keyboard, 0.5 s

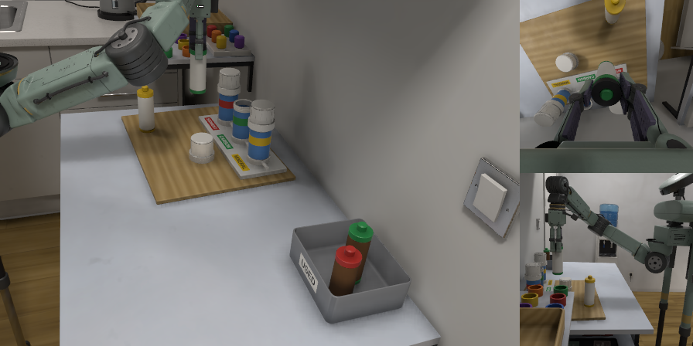R -131 396 1219, -1 100 0, -18 0 98, 42. Base. Camera 652, 4 53 85, 100 -8 0

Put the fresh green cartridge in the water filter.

> d102 r9 s43 q14 x10
